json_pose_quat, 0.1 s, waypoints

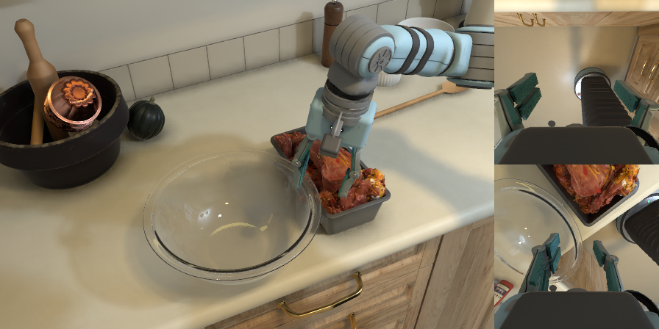R 357 -480 1074, 13 -10 -99, -74 65 -16, 58. L 552 212 1059, 0 0 -100, 0 -100 0, 120. Camera 642 3 1600, -24 -71 -66, -93 37 -6
{"right": {"position": [0.357, -0.480, 1.074], "rotation": [0.041, -0.411, 0.908, -0.072], "gripper": 0.058}, "left": {"position": [0.552, 0.212, 1.059], "rotation": [0.001, -1.000, 0.000, 0.000], "gripper": 0.120}}

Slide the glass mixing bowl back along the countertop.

{"right": {"position": [0.377, -0.452, 1.074], "rotation": [0.087, -0.351, 0.928, -0.090]}, "left": {"rotation": [0.000, -1.000, 0.000, 0.000]}}
